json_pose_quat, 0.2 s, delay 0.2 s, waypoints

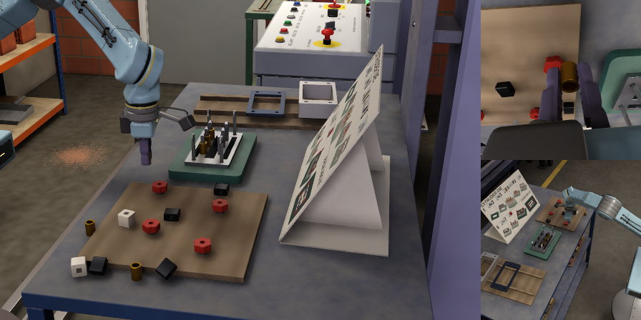R 640 -77 83, 0 1 -100, -16 99 1, 16. Base. Camera 1021 -1163 615, -16 89 -43, 98 17 0
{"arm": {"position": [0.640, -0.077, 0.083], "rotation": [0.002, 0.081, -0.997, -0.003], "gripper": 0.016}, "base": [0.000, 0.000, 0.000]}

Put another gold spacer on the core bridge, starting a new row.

{"arm": {"position": [0.679, -0.037, 0.096], "rotation": [0.002, 0.129, -0.992, -0.004], "gripper": 0.001}}
